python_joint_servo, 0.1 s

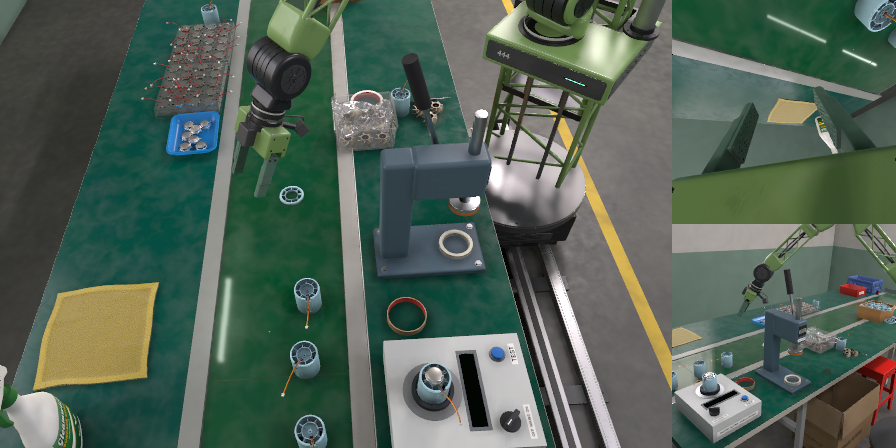R joints 12 42 94 0 17 -1, 999 -197 951, 44 -9 -89, 20 98 0, 74. Torso joints 610. Base. Camera 1426 448 1738, -45 -43 -78, -64 76 -5
arm.servo_j([0.207, 0.740, 1.640, 0.007, 0.292, -0.010])
arm.gripper.move(0.074)
torso.move(0.610)
base.move(0.000, 0.000, 0.000)

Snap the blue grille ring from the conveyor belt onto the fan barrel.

arm.servo_j([0.228, 0.754, 1.735, -0.011, 0.193, 0.013])
